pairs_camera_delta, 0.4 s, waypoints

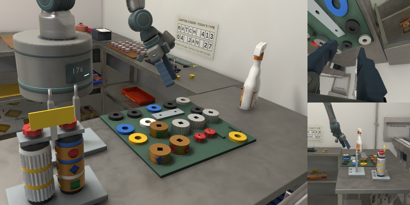R 74 -98 1107, 50 80 33, 18 -47 86, 56. Camera 477, 7 -91 -41

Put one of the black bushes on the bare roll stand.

position x=-1 y=+83 z=+35 rotation rx=-0.9 ry=+0.7 rz=-2.9
